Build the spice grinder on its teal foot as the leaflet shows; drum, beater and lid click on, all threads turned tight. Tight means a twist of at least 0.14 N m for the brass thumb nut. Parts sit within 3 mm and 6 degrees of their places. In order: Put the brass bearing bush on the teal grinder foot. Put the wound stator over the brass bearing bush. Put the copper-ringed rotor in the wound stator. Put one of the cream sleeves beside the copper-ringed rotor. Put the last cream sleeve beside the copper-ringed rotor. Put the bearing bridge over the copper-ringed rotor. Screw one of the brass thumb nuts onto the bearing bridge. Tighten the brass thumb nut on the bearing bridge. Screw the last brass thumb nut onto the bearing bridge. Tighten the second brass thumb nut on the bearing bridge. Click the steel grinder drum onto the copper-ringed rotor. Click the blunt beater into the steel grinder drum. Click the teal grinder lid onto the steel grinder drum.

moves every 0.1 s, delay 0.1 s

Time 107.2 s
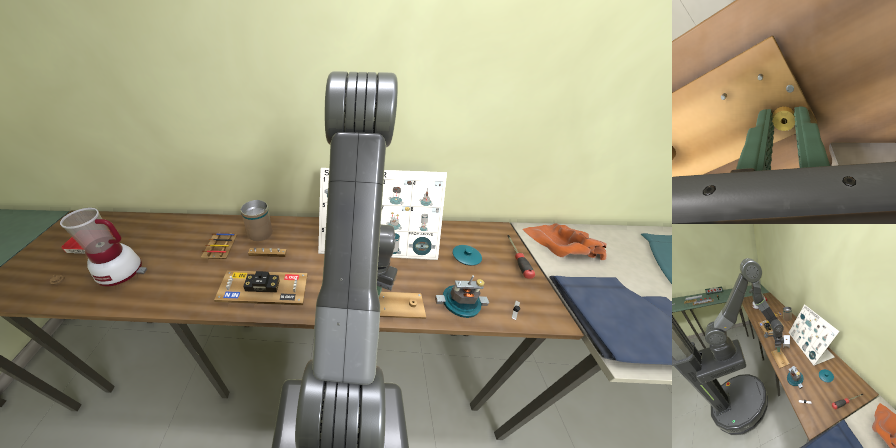C539 R528679380500600500409500542018e510533356

R501487499
R505478498500497500500
R512472499500492500500
R527472498500482500500
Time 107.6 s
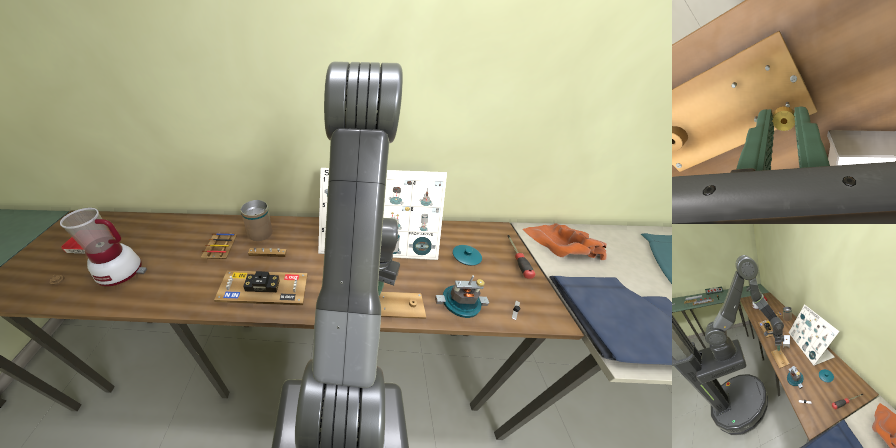C539 R530672380500600500408500539018e510529351

R541475497500472500500
R548478497500467499500
R550480497500465499500
R550481497500465499500
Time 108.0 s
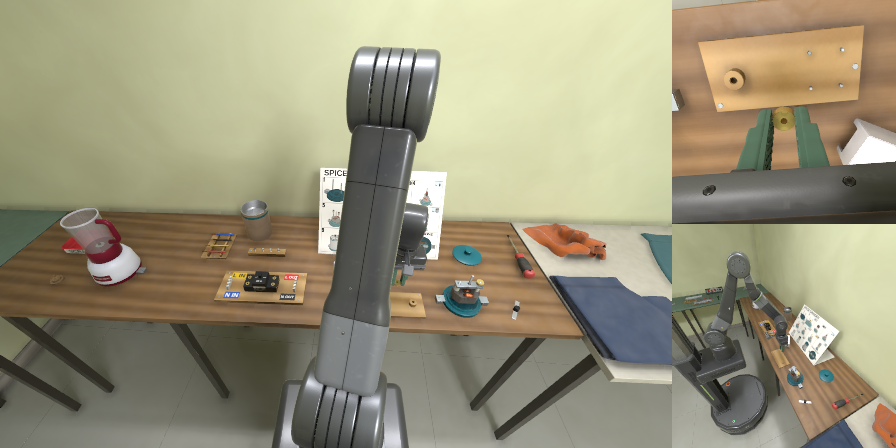C539 R548662380500600500400500498018e518524342

R550481497500465499500
R549481497500465499500
R549481498500465499500
R548482498500466499500
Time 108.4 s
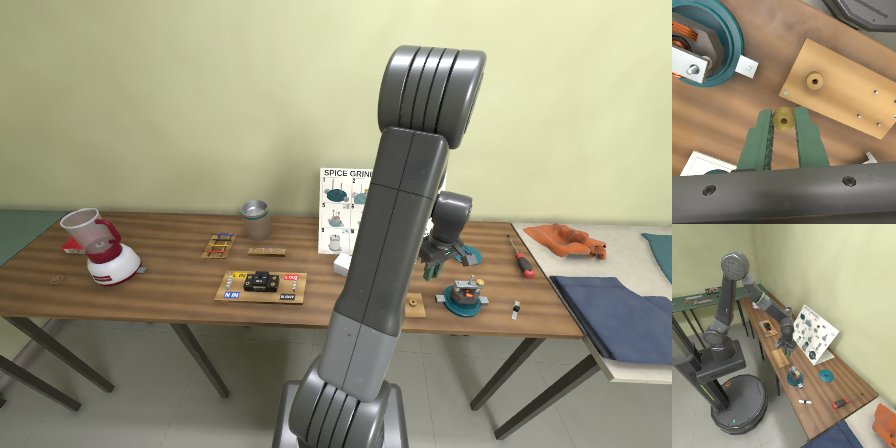C539 R569654379500600500415500448018e528523336

R545486497500468500500
R534497497500476500500
R521509498500484499500
R509514499500492499500
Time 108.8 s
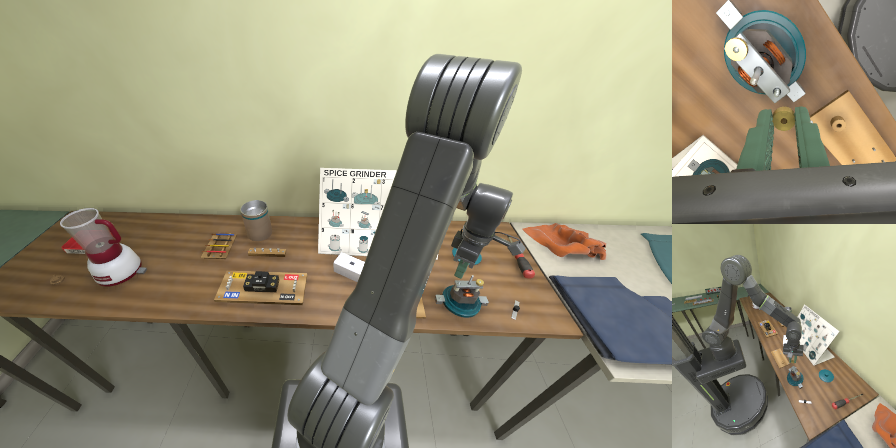C539 R587650378499600500443500418018e536525335

R502513500
R500507500
hold
hold
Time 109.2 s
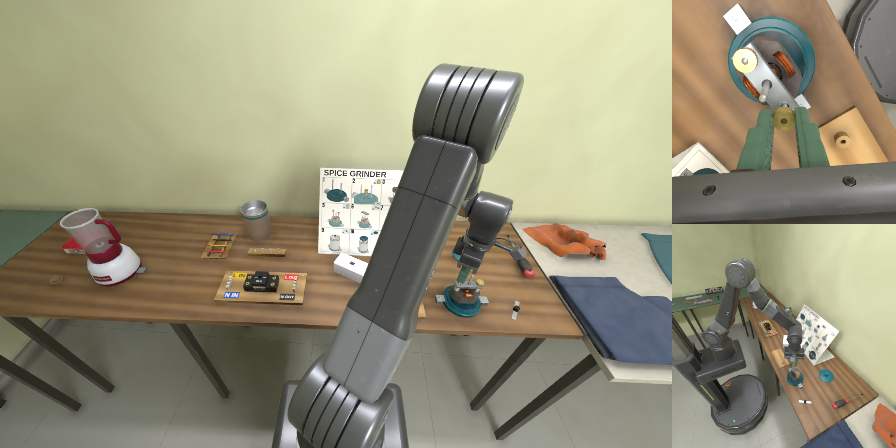C539 R589655378500600500446500416018e540528338

hold
hold
hold
R498499499
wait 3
R499502499
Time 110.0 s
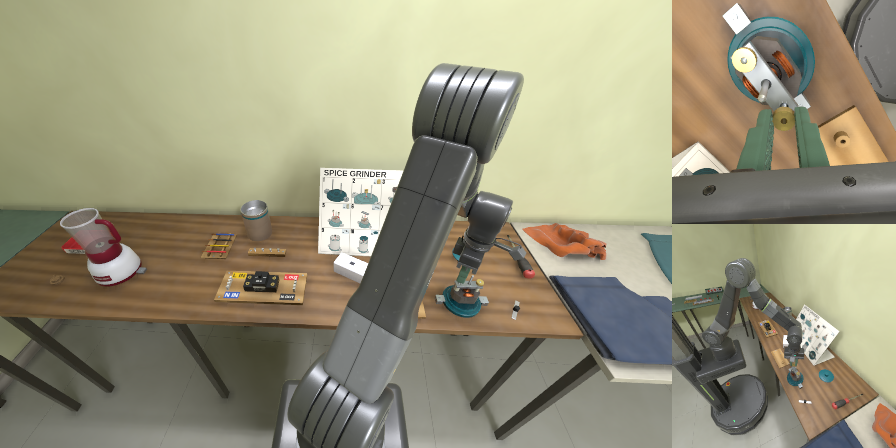C539 R588655378500600500446500416018e540528338

R499504499
R499505499
R499505499
R499505499
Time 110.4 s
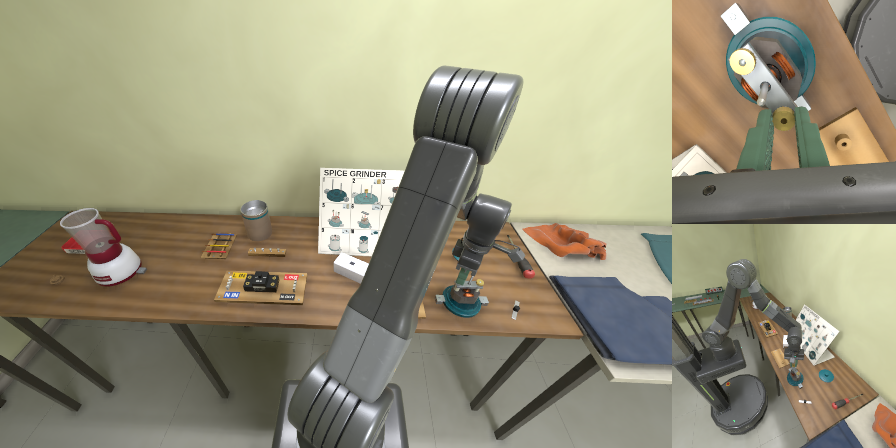C539 R588657378500600500446500416018e540529339

R499504499
hold
hold
R499500499500523500500
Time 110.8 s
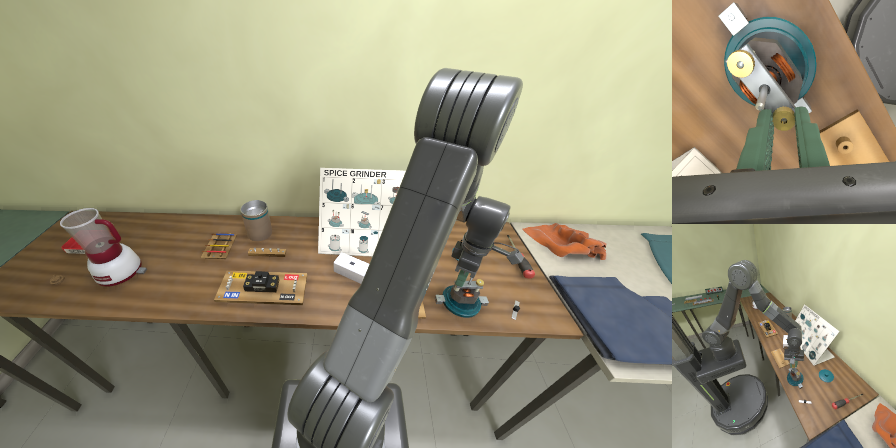C539 R588659378500600500446500416018e541530340

R499500499500546500500
R499500499500554500500
R499500499500555500500
R499500499500555500500
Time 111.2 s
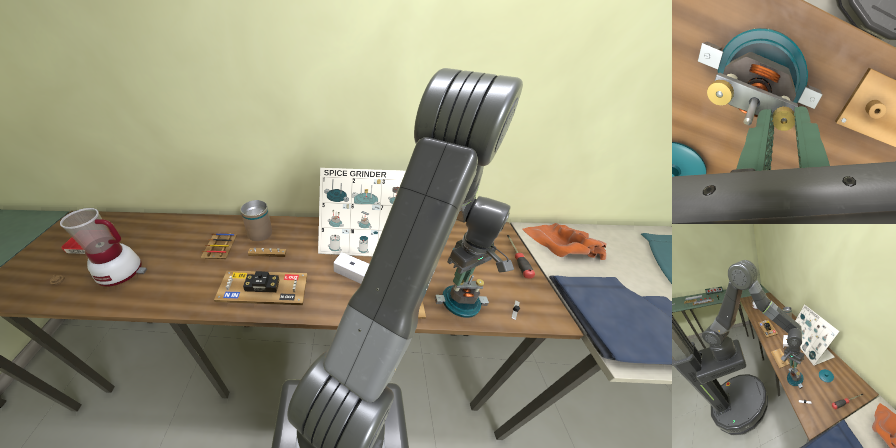C539 R588659378500600500406500465018e541530340

R499500499500555500500
R499500499500555500500
R499500499500556500500
R499500499500556500500
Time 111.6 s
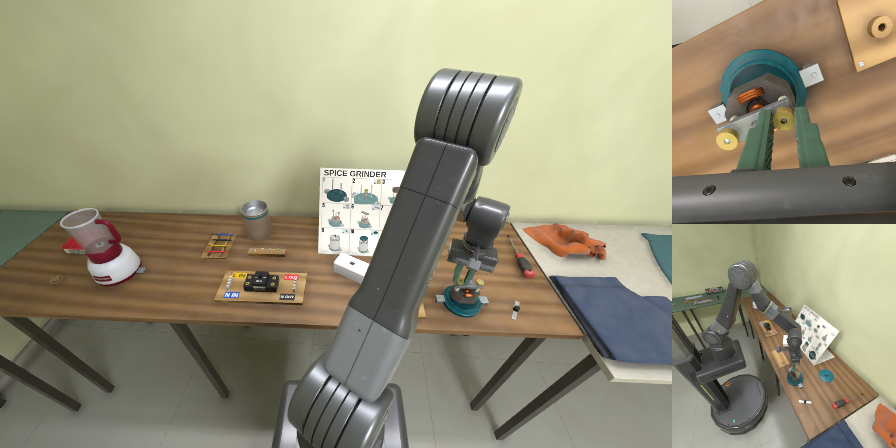C539 R588659378500600500411500546018e541530340

R499500499500555500500
R499500499500555500500
R499500499500555500500
R499500499500555500500
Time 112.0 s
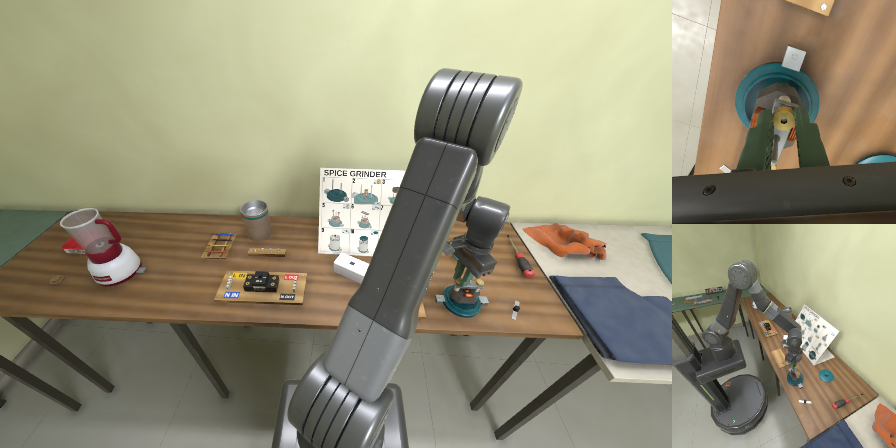C539 R588659378500600500474500597018e541530340

R499500499500555500500
R499500499500555500500
R499500499500556500500
R499500499500556500500
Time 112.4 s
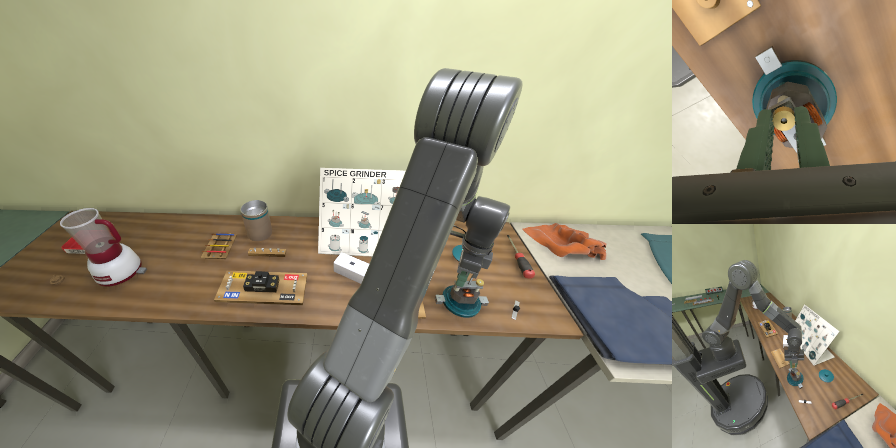C539 R588659378500600500554500584018e541530340

R499500499500555500500
R499500499500555500500
R499500499500555500500
R499499499500555500500
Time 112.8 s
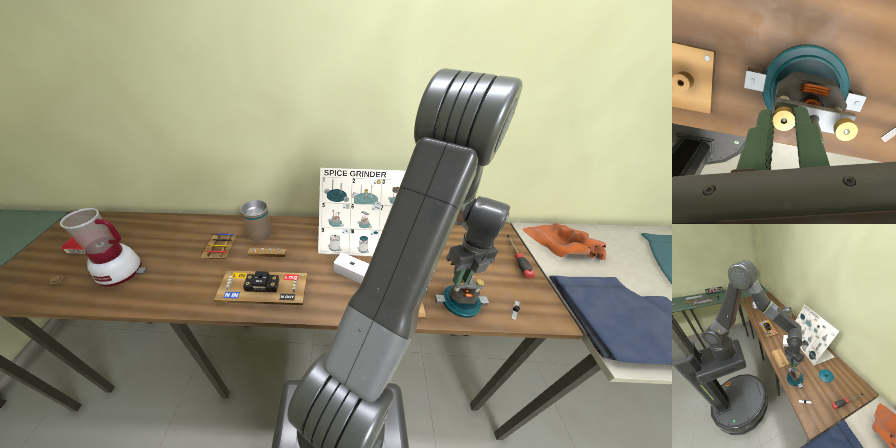C539 R588659378500600500599500517018e541530340

R499499499500552500500
R499499499500533500500
hold
hold
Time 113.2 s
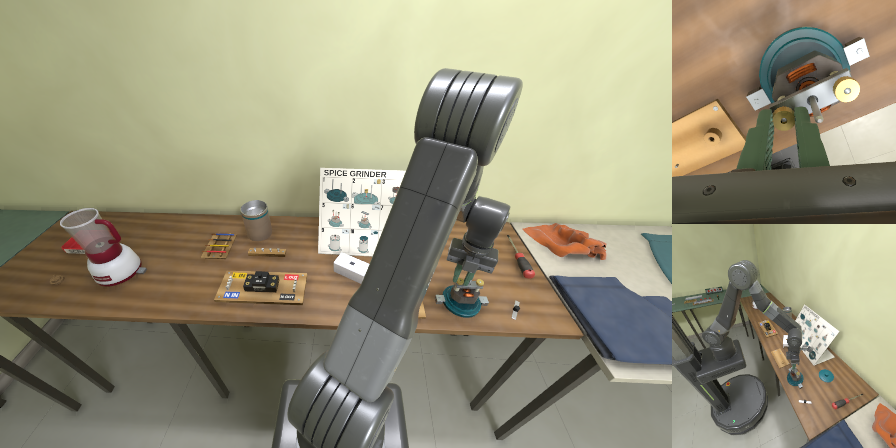C539 R588659378500600500591500458018e541530340

hold
R499499499500500500510
R499499499500500500505
hold
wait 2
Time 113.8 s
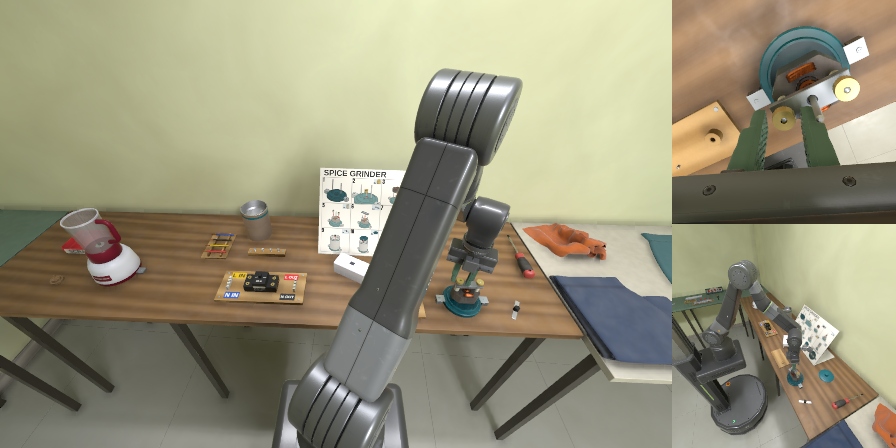C539 R588659378500600500591500458028e541530340

hold
R499500499500487500500
R499499499500465500500
R499499500500450500500
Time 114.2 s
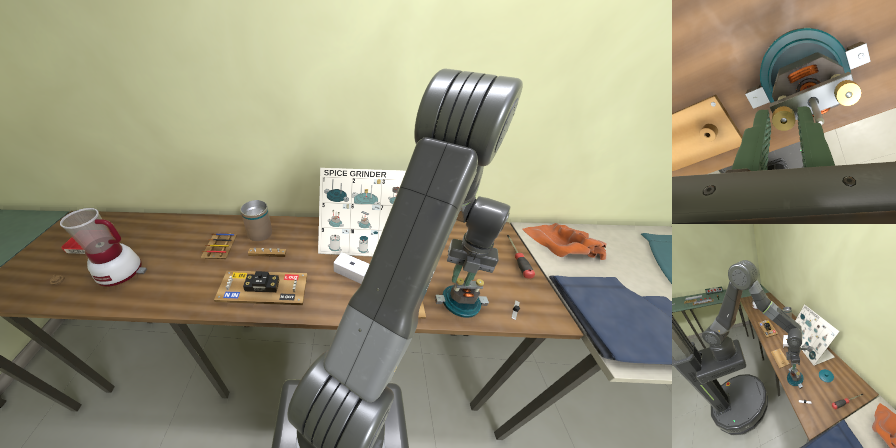C539 R588659378500600500596500472023e541530340

R499499500501446500500
R499499499501445500500
R499499499500444500500
R499499499500444500500
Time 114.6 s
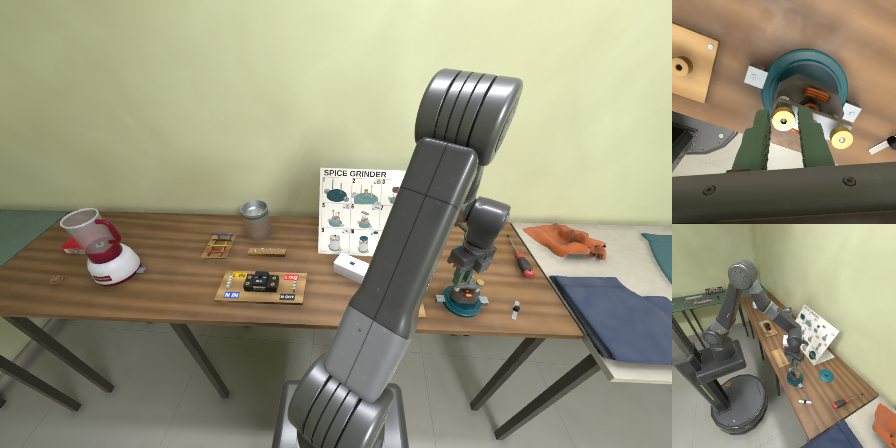C539 R588659378500600500586500551023e541530340

R499499499500445500500
R499499499500445500500
R498499499500444500500
R499499499500444500500
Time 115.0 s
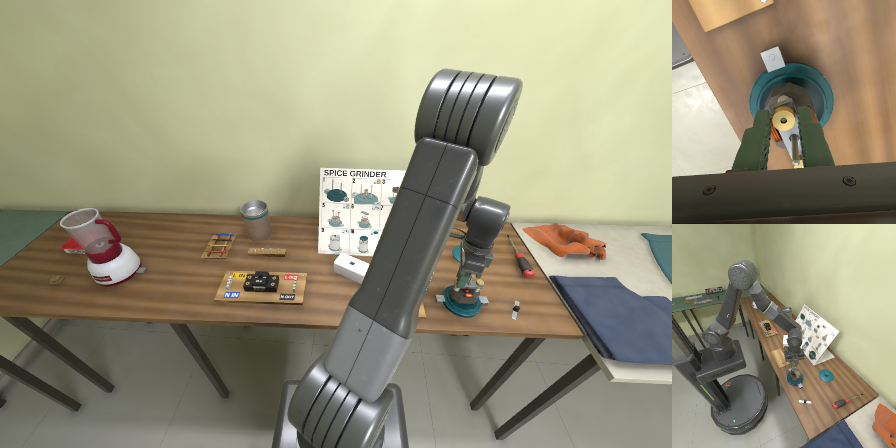C539 R588659378500600500520500598023e541530340

R499499499500445500500
R499499499500445500500
R499499499500444500500
R499499499501444500500
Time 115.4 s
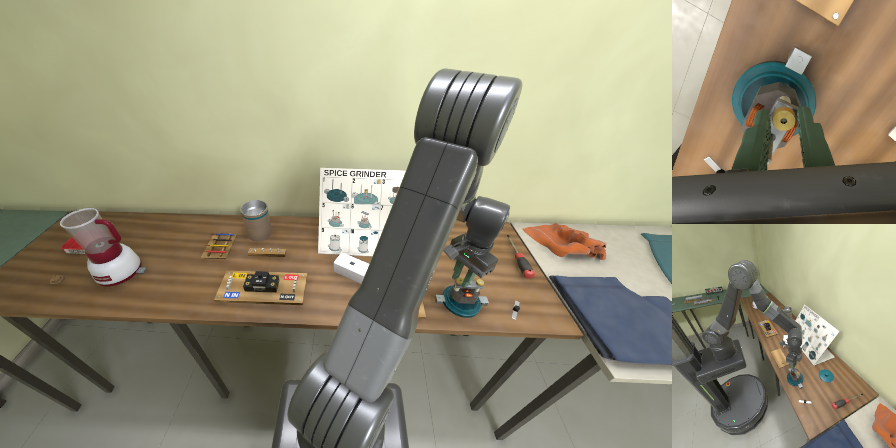C539 R588659378500600500441500580023e541530340

R499499499501445500500
R499499499500445500500
R499499500500444499500
R499499500500444499500
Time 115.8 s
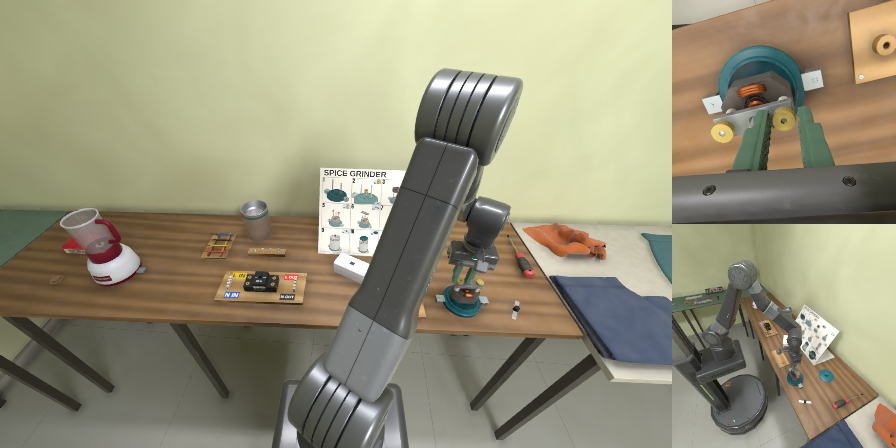C539 R588659378500600500400500510023e541530340

R499499499500445500500
R499499499500445500500
R499499499500444500500
R499499499500444500500
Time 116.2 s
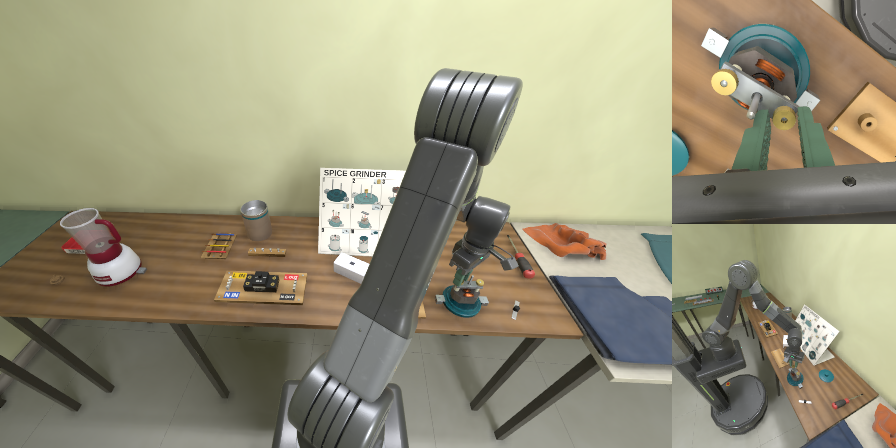C539 R588659378500600500426500433023e541530340

R499500499500445500500
R499500499500445500500
R499499499500444500500
R499499499501457500500
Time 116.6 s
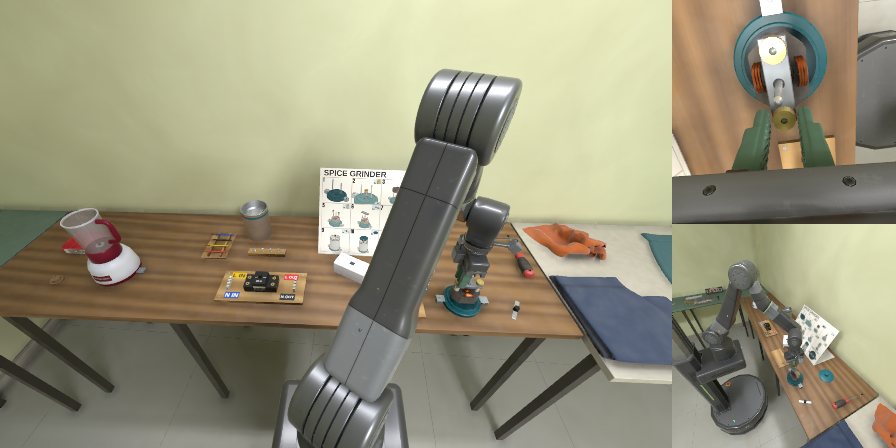C539 R588659378500600500501500400023e541530340

R499499499501479500500
hold
hold
R499499499500501500491
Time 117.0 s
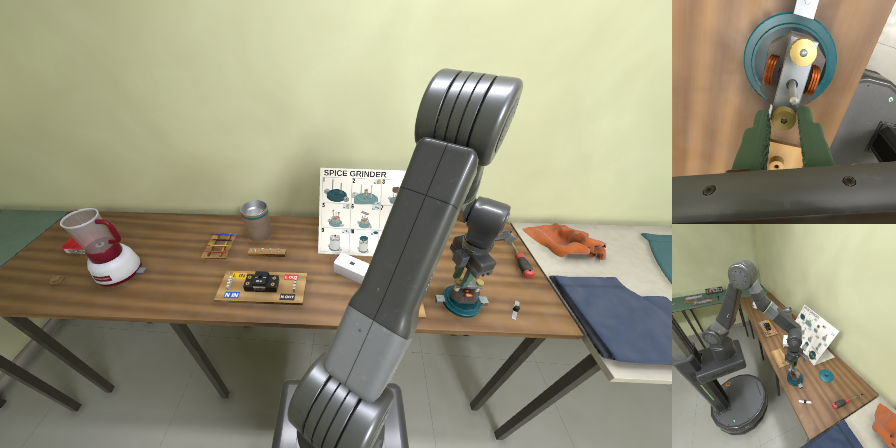C539 R588659378500600500530500405023e541530340

hold
hold
hold
hold
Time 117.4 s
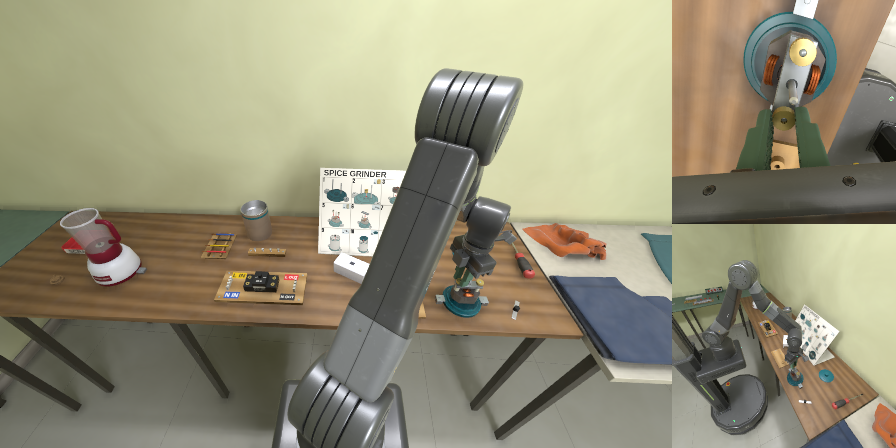C539 R588659378499600500529500404018e541530340

hold
R499499499500512499500
R499499499500534499500
R499499499500550500500
R499499499500555500500
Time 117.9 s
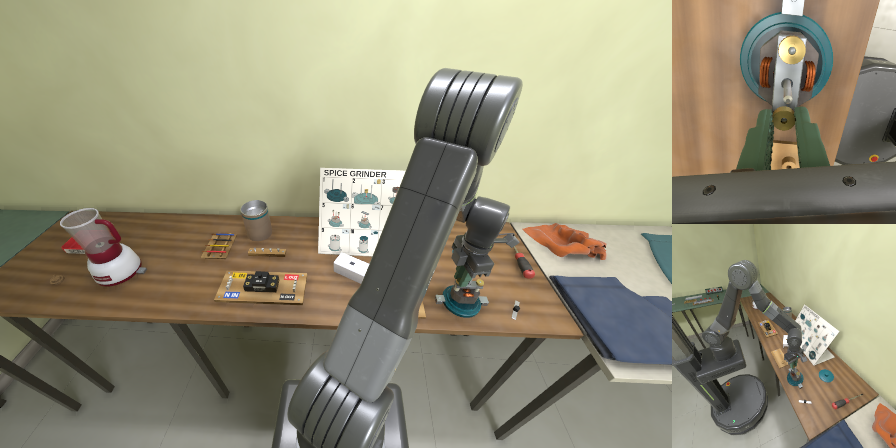C539 R588659378500600500506500400018e541530340

R499499499500556500500
R499499499500556500500
R499499499500555500500
R499499499500555500500
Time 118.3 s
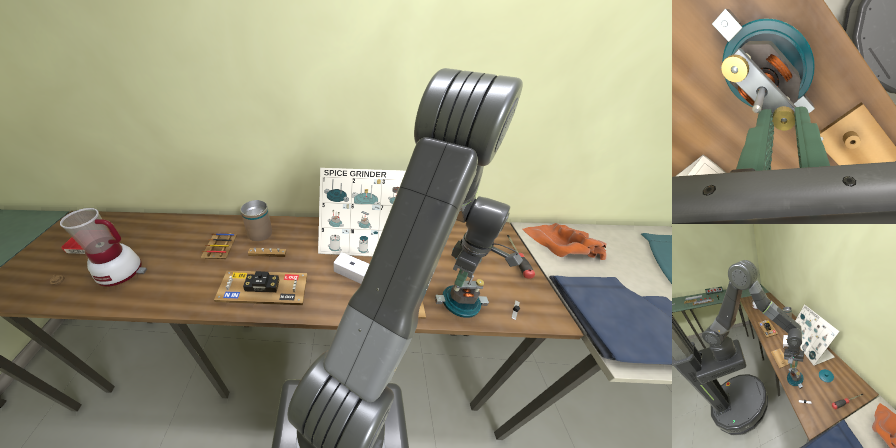C539 R588659378500600500430500429018e541530340

R499499499500556500500
R499499499500556500500
R499499499500555500500
R499499499500555500500
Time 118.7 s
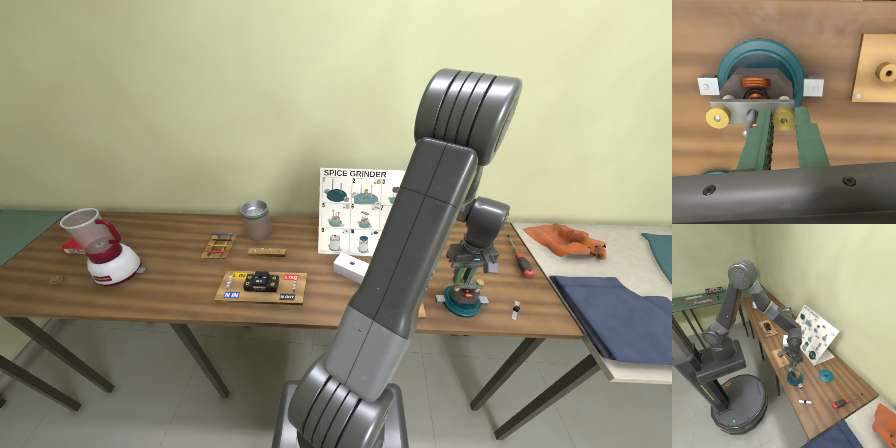C539 R588659378500600500400500504018e541530340

R499499499500556500500
R499499499500556500500
R499499499500556500500
R499499499500555500500
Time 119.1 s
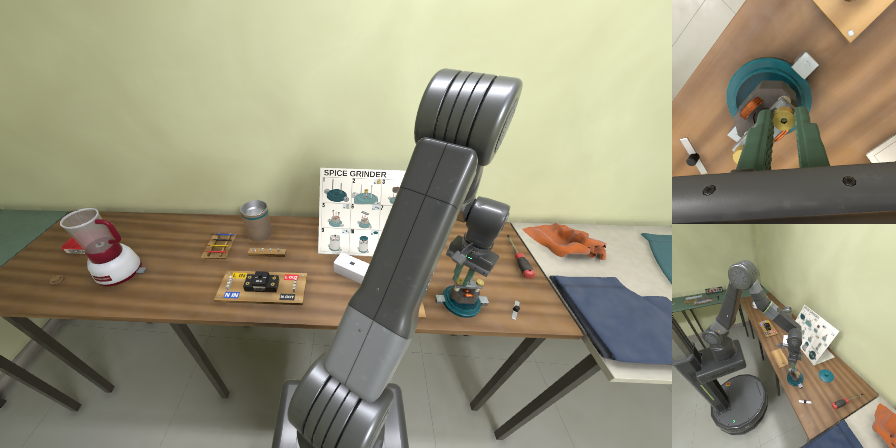C539 R588659378500600500436500577018e541530340

R499499499500555500500
R499499499500556500500
R499499499500556500500
R499499499500555500500
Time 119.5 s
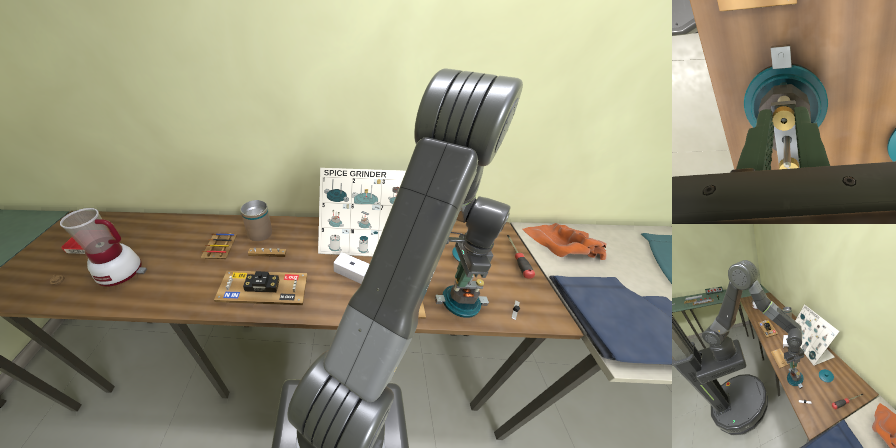C539 R588659378500600500515500599018e541530340

R499499499500555500500
R499499499500556500500
R499499499500556500500
R499499499500556500500
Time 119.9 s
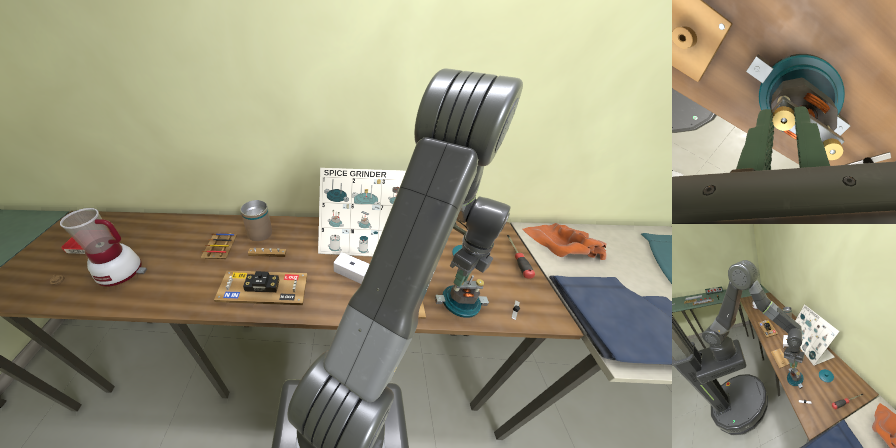C539 R588659378500600500583500555018e541530340

R499499499500556500500
R499499499500555500500
R499499499500543500500
R499499499500521500500
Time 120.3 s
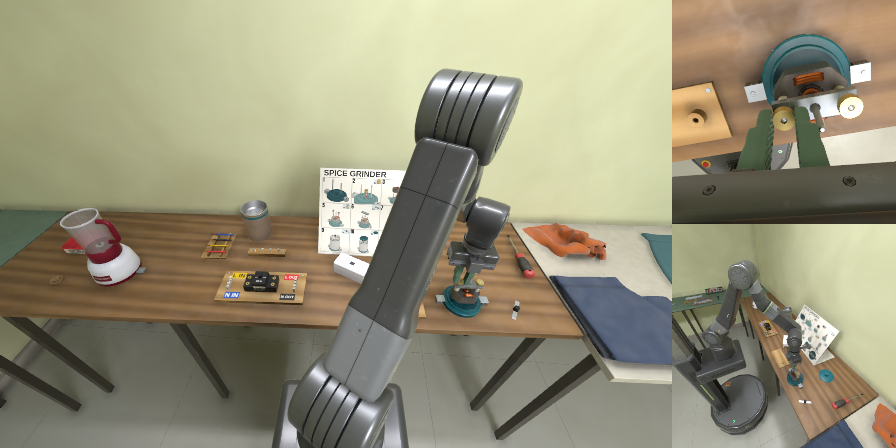C539 R588659378500600500597500475018e541530340

hold
hold
R499499499500500500510
R499499499500500500505
hold
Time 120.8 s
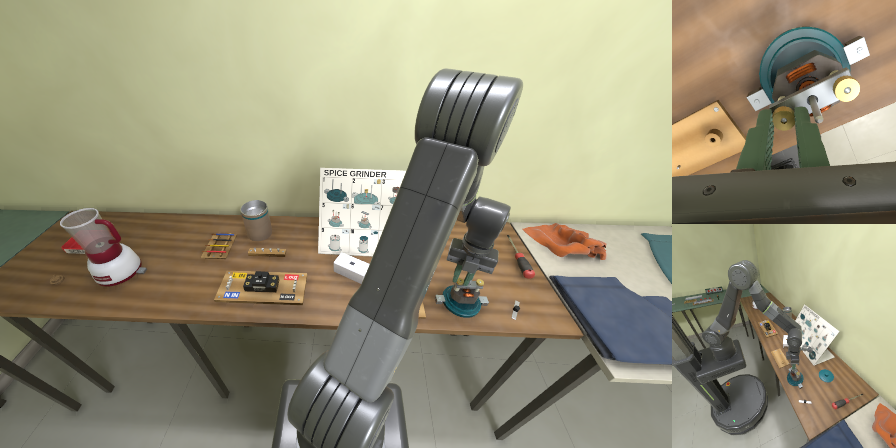C539 R588659378500600500591500458018e541530340

hold
hold
hold
R499499500500496500500
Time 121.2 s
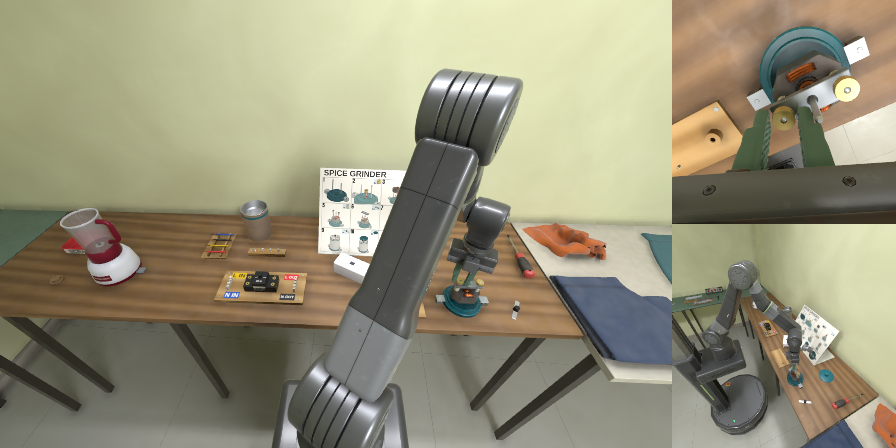C539 R588659378500600500591500458023e541530340

R499499500500477500500
R499499499500456499500
R499499499500446499500
R498499499500445500500
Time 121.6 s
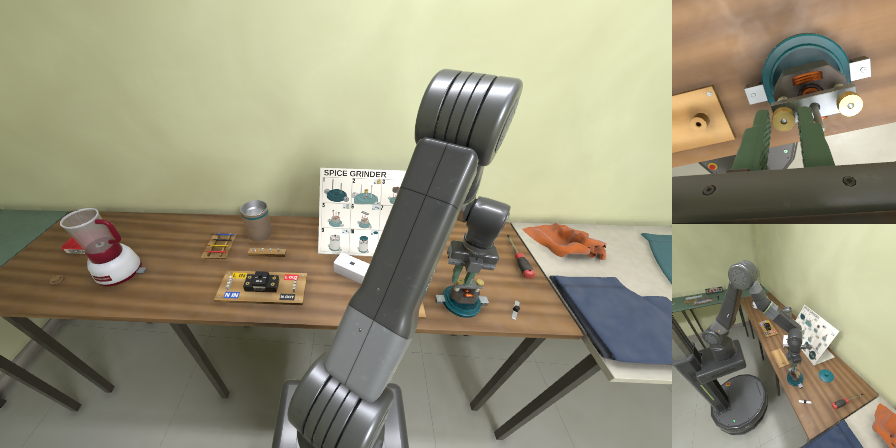C539 R588659378500600500600500491023e541530340

R499499499500445500500
R499499499500444500500
R499499499500444500500
R499499499500445500500
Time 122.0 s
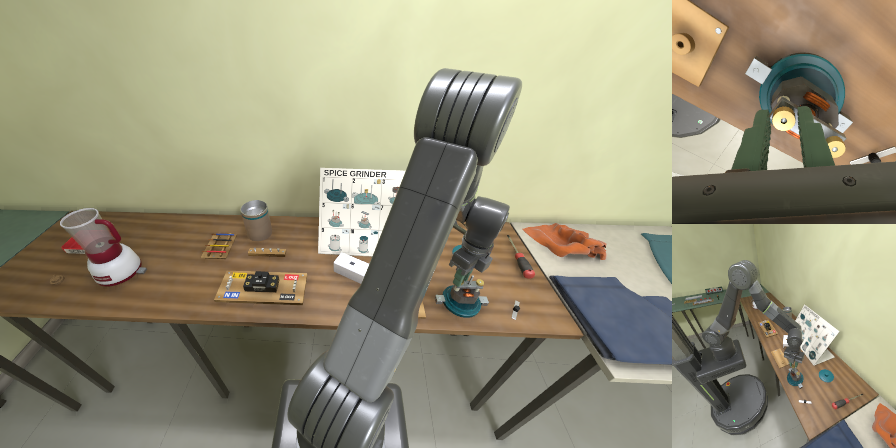C539 R588659378500600500574500568023e541530340

R499499499500445500500
R499499499500444500500
R499499499500444500500
R499499499500445500500
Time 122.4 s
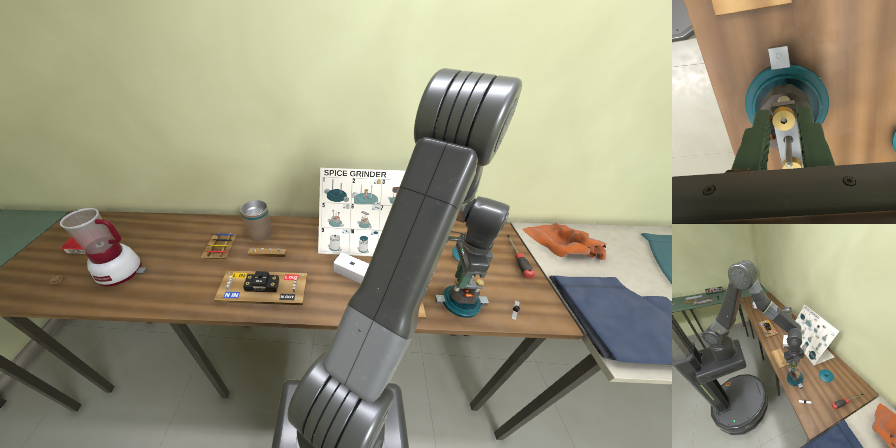C539 R588659378500600500499500600023e541530340

R499499499500445500500
R499499499500444500500
R499499499500444500500
R499499499500445500500
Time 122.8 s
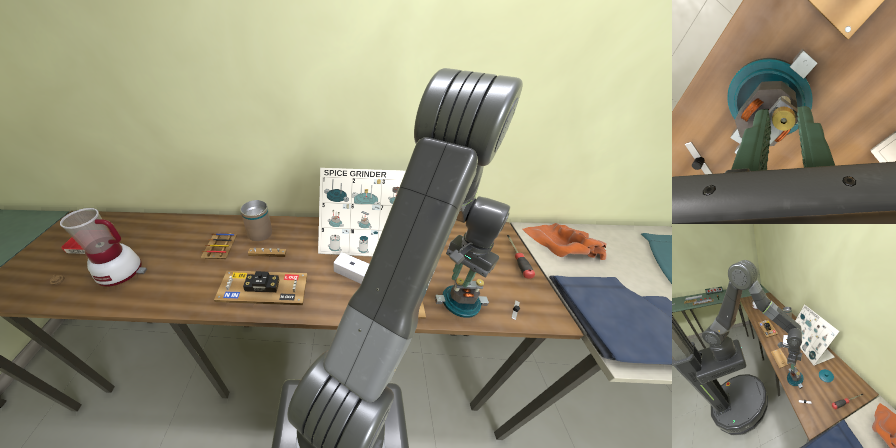C539 R588659378500600500425500566023e541530340

R499499499500445500500
R499499500500444500500
R499499500500444500500
R499499499500445500500
